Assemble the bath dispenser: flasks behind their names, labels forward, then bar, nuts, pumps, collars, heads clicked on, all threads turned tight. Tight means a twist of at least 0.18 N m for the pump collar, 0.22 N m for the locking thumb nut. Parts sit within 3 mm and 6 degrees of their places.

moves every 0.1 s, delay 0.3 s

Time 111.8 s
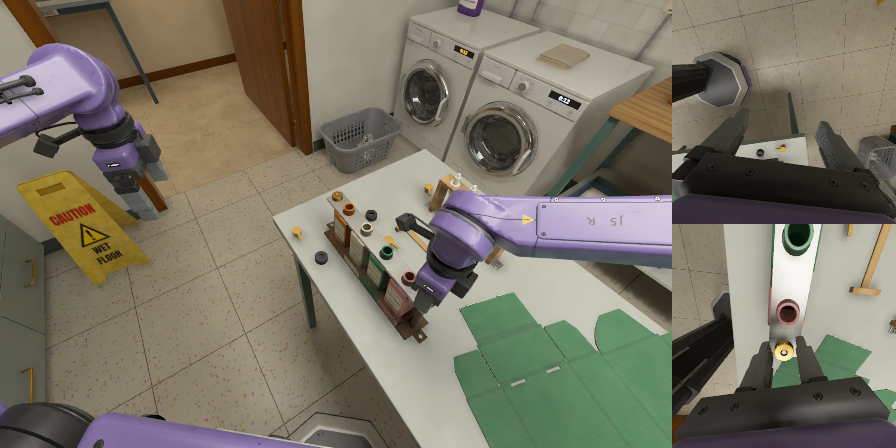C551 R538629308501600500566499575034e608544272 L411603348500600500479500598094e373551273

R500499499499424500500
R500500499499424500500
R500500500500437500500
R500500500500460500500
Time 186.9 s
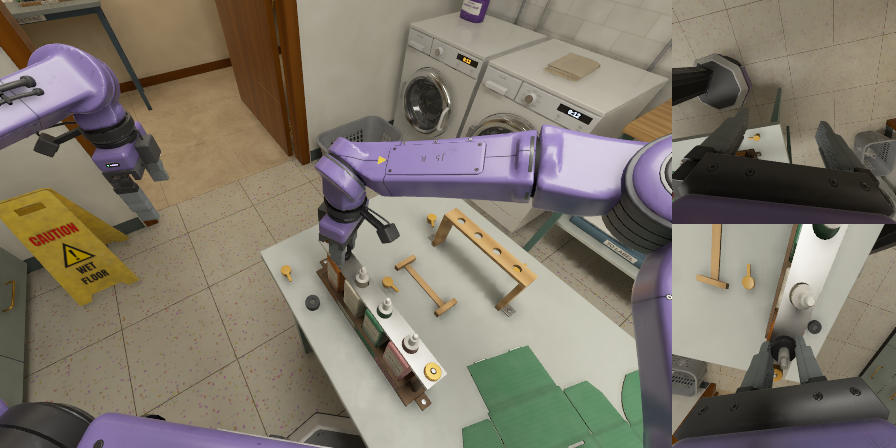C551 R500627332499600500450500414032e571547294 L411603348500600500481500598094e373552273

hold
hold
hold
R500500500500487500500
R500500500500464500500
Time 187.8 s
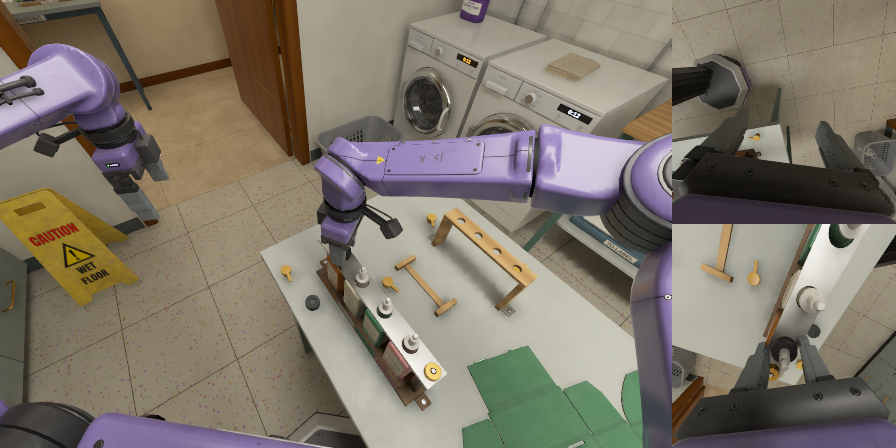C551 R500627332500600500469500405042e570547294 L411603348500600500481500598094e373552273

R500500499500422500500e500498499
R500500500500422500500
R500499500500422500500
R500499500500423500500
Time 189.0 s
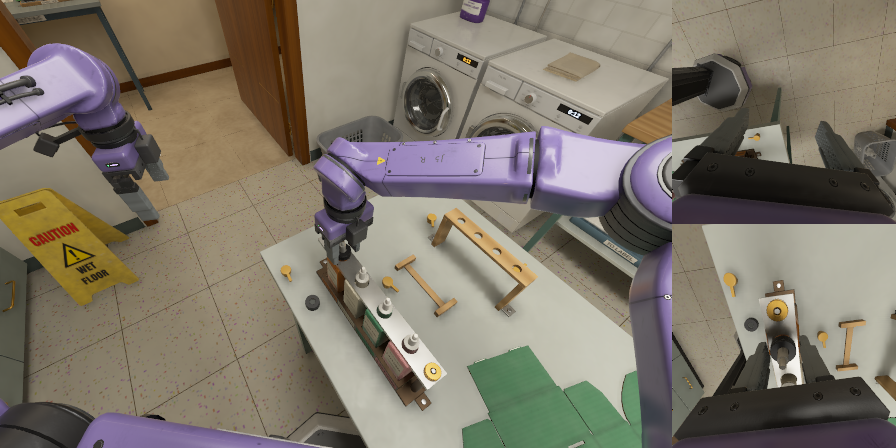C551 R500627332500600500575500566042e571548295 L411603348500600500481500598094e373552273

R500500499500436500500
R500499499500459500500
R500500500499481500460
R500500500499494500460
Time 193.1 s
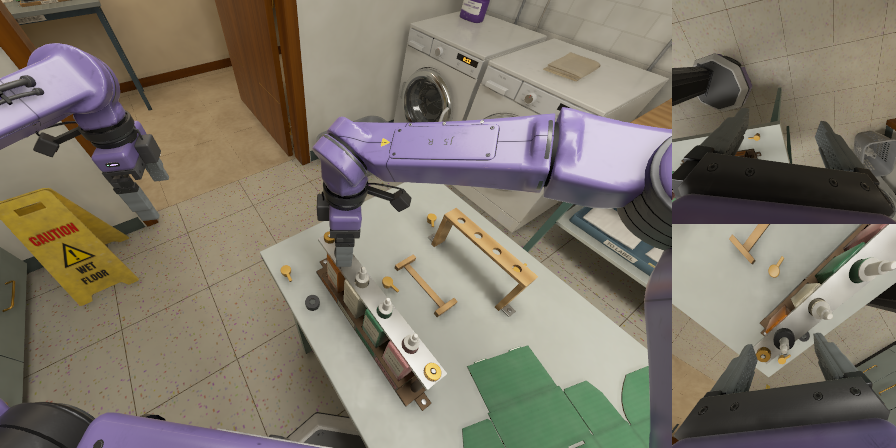C551 R500617332500600500499500400094e571542292 L411603348500600500481500598094e373552273

R500496500
hold
hold
hold
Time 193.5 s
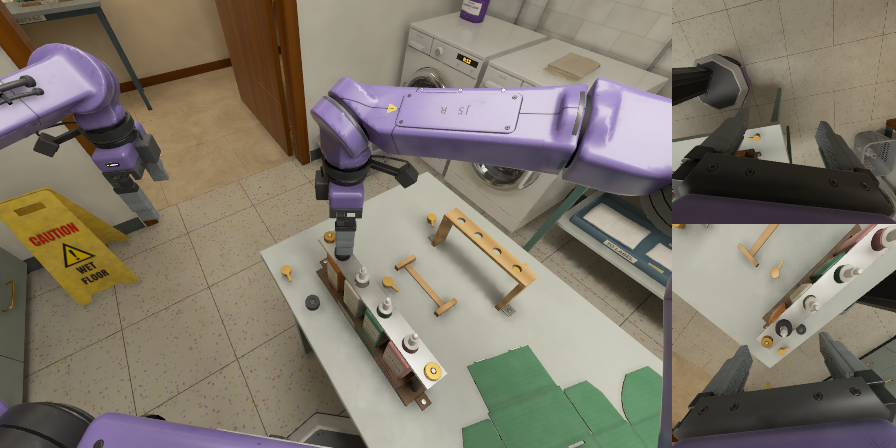C551 R500606332500600500499500400094e571538290 L411603348500600500481500598094e373552273

B498500496
B491500486
B481500471
R502499497 L502498498 B470501455
B461502442
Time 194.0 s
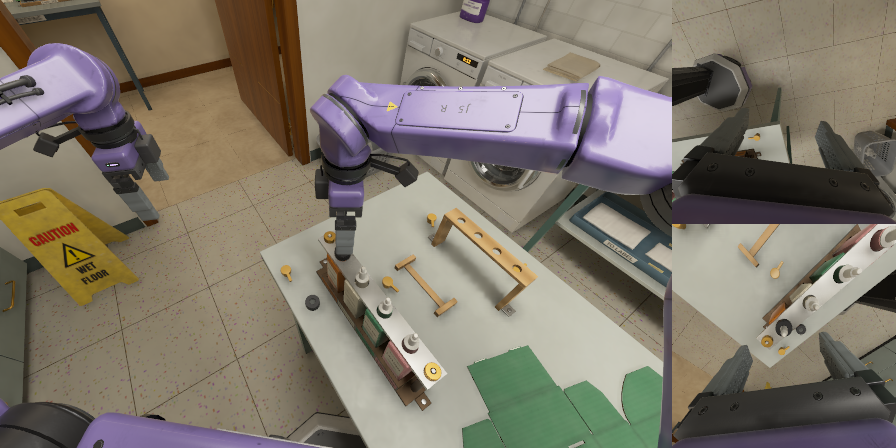C551 R500606332500600500499500400094e571538289 L411603348500600500481500598094e373552273

L503497497 B454503431
R502499498501501500500 B450503426
L500500500 B448504423
B449504424
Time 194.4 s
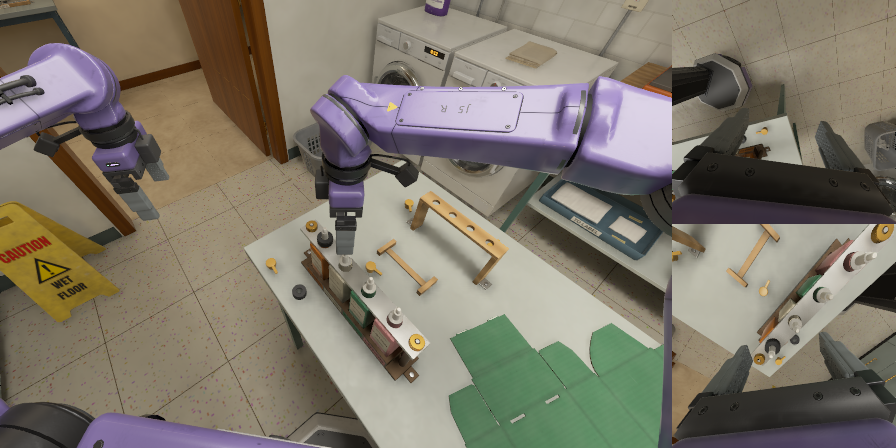C551 R500606332500600499499499400094e573538284 L411603347500600499481501598094e375552273

B451503427
B456503436
B462502445
B471502457
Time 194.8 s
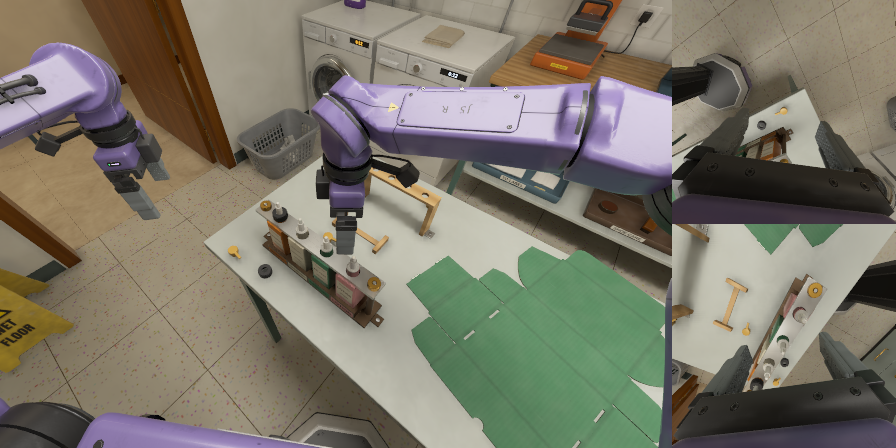C551 R501606332500600500498500400094e571538289 L411603348500600500481500598094e373551273

B482501474
R498501502 L498502502 B492501489
R497501503499499500500 L497502502
hold
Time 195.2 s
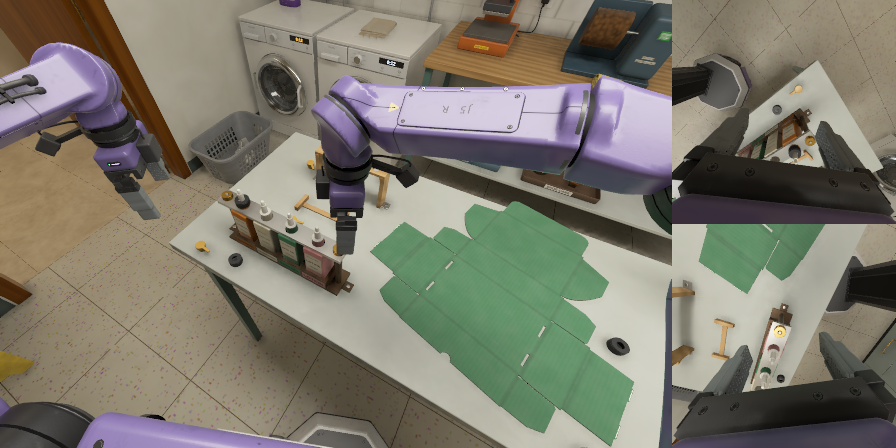C551 R500606333500600500498500400094e571538290 L411602348500600500481500598094e373551274

hold
hold
hold
R513500497 B500500500
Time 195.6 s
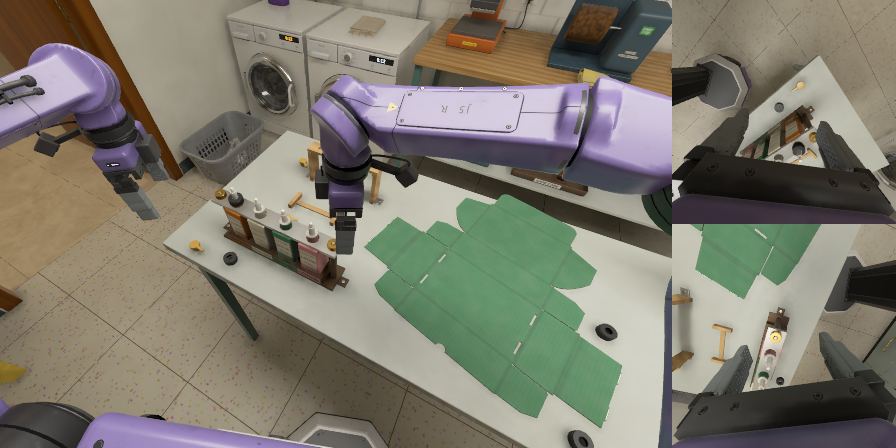C551 R500606332500600500499500400094e571538289 L411603348500600500481500598094e373552273

R526500495
R547500491
R564499487
R577499484
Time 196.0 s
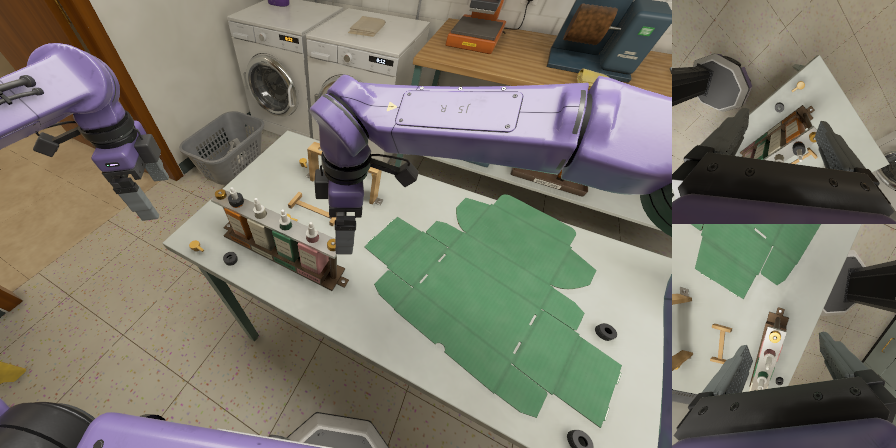C551 R501606332500600500499500400094e571538290 L411603348500600500481500598094e373552273

R582500483
R583500483
R583500483
R583500483
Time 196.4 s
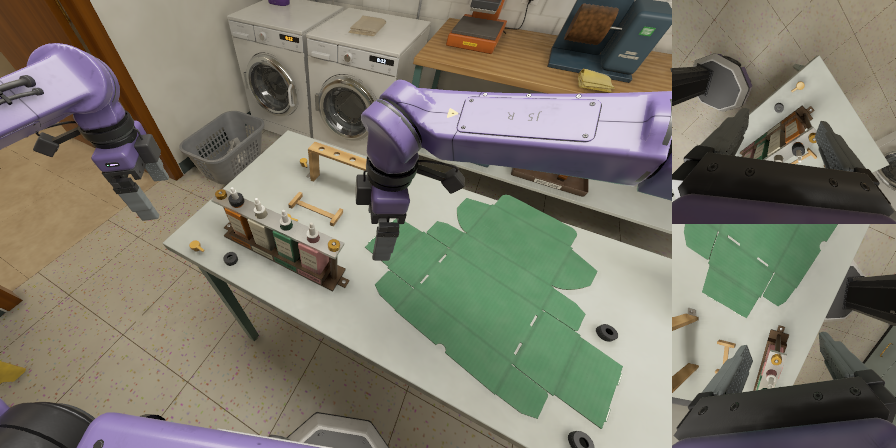C551 R519606329500600500499500400094e588537283 L411603348500600500481500598094e373552273

R583500482
R584500482
R584500482
R584500483
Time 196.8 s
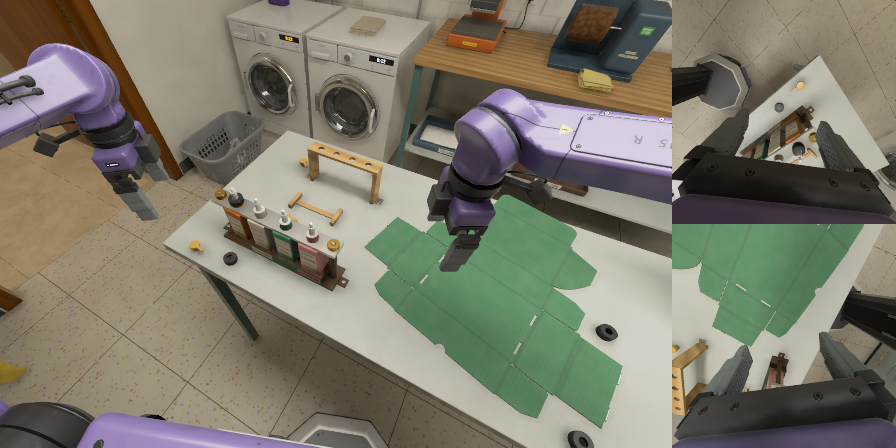C551 R542606324499600500499500400094e608539267 L411603348500600500481500598094e373552273

R583501483
R583503483
R583507483
R582515483e517554461
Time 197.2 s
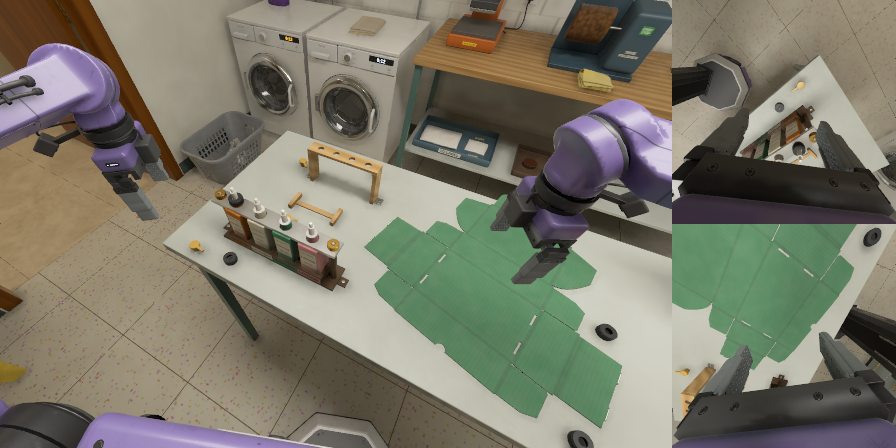C551 R569606318499600500499500400094e622546249 L411603348500600500481500598094e373552273

R580524483e512558466
R576536484
R571545485
R564555487
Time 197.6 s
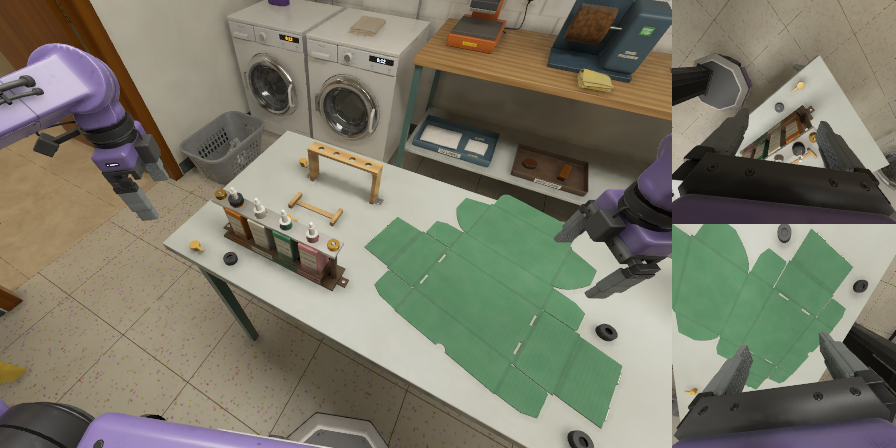C551 R600608312499600501500501400094e629560234 L411603348500600500481500598094e373552273

R558561488
R553565489
R548563489
R539553491
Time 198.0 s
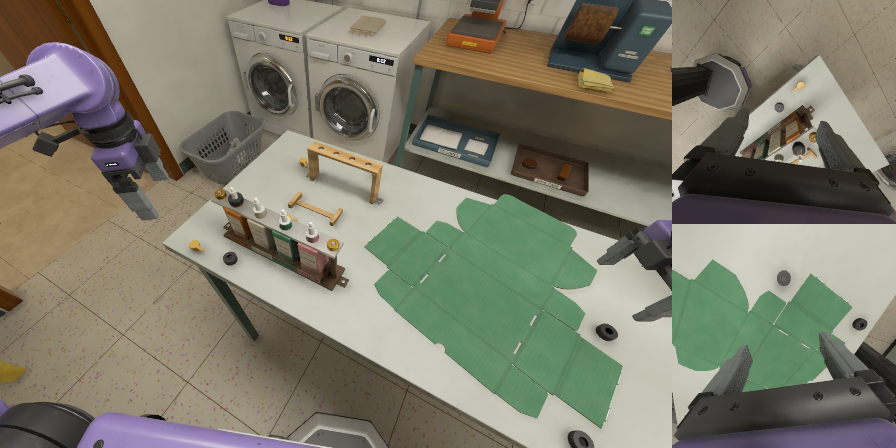C551 R623621308499600500500500400094e631577225 L411602348500600500481500598094e373552273

R529540493
R518524496
R509511498501500499500
hold
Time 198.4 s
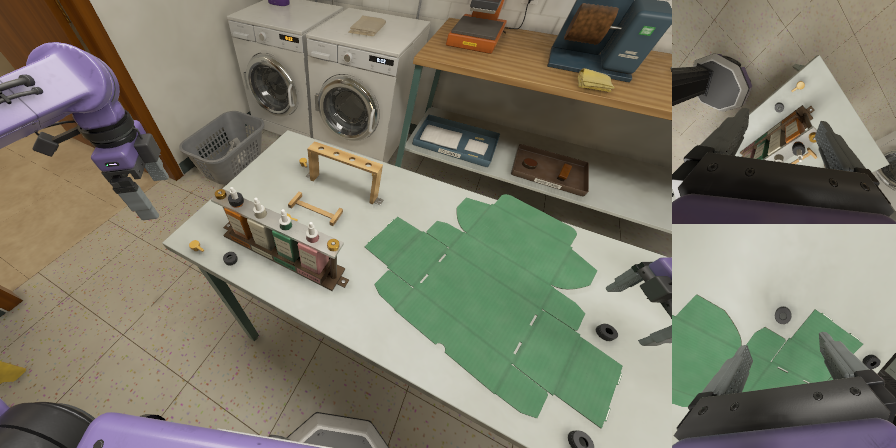C551 R637639305499600500500500400094e630584221 L411602348500600500481500598094e373552273

hold
hold
R500510501500500500469
R499520501500500500460
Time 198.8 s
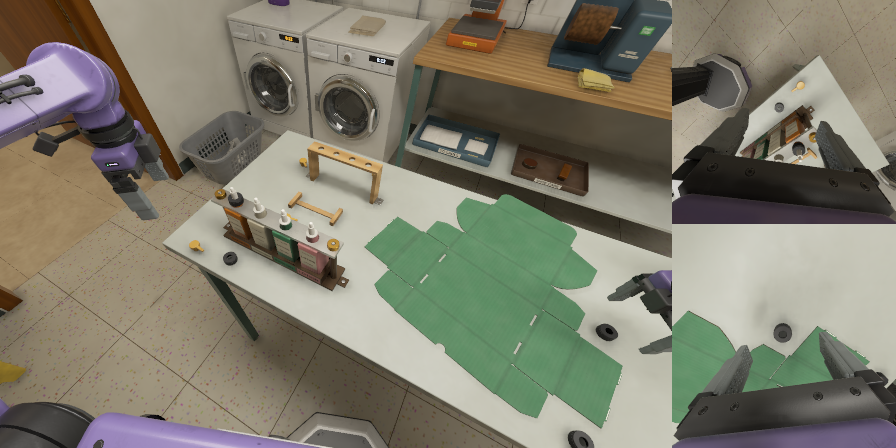C551 R643647303499600500500500400094e630585221 L411602348500600500481500598094e373552273

R498531502500500499471
R498535502
R499533501
R500528500
